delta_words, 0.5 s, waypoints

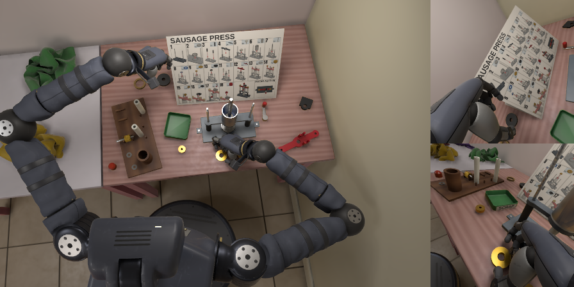R 16 1093 257, -31 92 -24, -60 0 80, 31, tips 15 15 109, 16 79 109, 6 43 74, -10 40 66, -21 39 59. L -178 886 481, 1 100 -1, -61 0 -79, 35, tips 15 -12 124, 15 -81 125, 6 -43 74, -10 -40 66, -22 -39 60. Base. Camera 1869, 0 96 27, 100 0 0

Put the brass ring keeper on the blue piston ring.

R right 0 tipaway 0 open 1t500500499i500501500m500500500r500500500l500501500 L left 6 down 2 away 3 tipaway 0 close 1t500499499i500500500m500500500r500500500l500500500 B500500500
